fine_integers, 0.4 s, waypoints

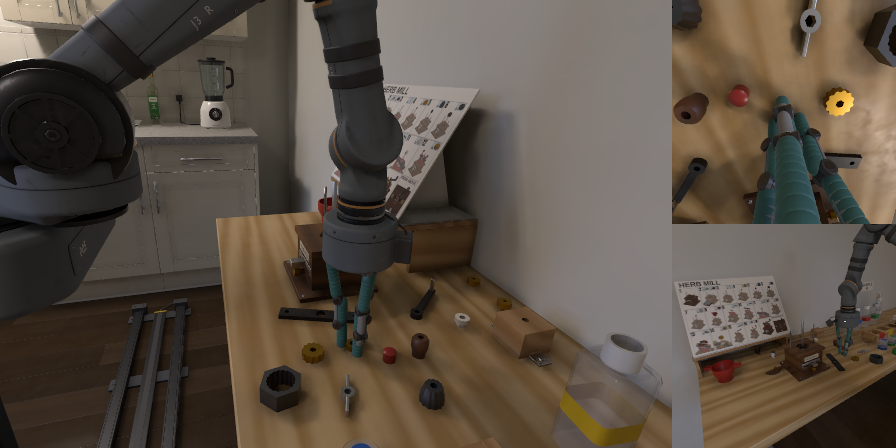R 490 -53 14, 0 0 -100, -87 -49 0, 20. Base. Camera 304 -489 381, 31 88 -36, 95 -31 4
49031,-5336,1392,27122,-15823,97,1965,0,0,0

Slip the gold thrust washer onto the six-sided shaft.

49946,562,15389,27195,-15712,100,0,0,0,0
